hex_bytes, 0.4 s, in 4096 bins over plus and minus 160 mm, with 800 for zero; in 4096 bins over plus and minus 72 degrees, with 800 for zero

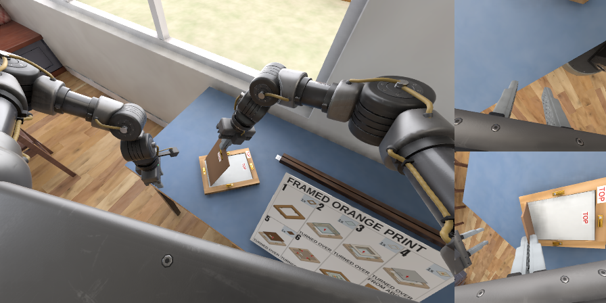R -12 568 393, -41 91 -2, 89 40 22, 2. L -247 663 310, 0 100 0, 19 0 -98, 40. Base. Camera 744, 0 84 55, 100 0 0

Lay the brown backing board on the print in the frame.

83080483C8007BE828FF1800800800800800800A25800800800
